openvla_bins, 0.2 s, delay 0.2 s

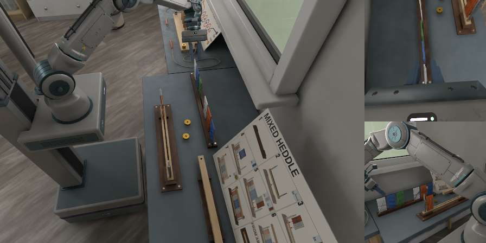R 63 -299 1042, 9 96 27, -99 11 -8, 22. Camera 790, -1 -61 -79

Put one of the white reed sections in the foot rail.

128 128 128 128 128 128 51
